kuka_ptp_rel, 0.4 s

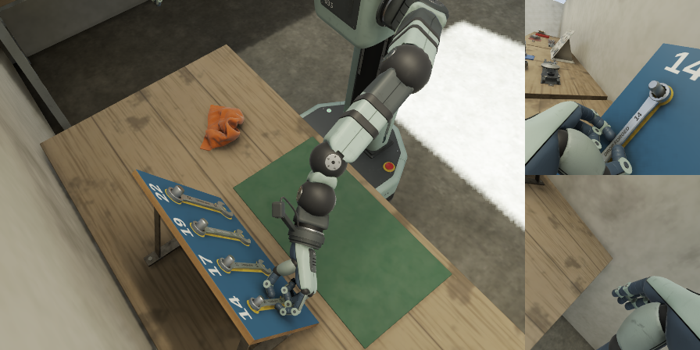R joints 155 42 57 108 71 -15 -27, 487 -221 230, 0 0 -100, 100 0 0, 81, tips 13 -10 103, 18 89 104, 3 90 105, -11 90 102. L joints 120 33 17 56 25 15 55, 739 523 147, 90 -5 -43, -5 -100 0, 3, tips 15 -30 90, 15 -53 91, 5 -38 53, -8 -32 49. Torso joints 634. Base. Camera 846 706 918, -28 -45 -85, -81 58 -4

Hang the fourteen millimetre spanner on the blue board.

L: PTP_REL {A1 -0.06, A2 -0.02, A3 0.01, A4 -0.08, A5 -0.01, A6 -0.04, A7 0.00}
L: GRIP(7.2)
L: SET_thumb({thumb_x -0.7, thumb_y 6.2, thumb_z 1.2})
L: SET_index({index_x -1.0, index_y -5.9, index_z 1.1})
L: SET_middle({middle_x 0.0, middle_y 0.5, middle_z 1.5})
L: SET_ring({ring_x 0.0, ring_y 0.0, ring_z 1.0})
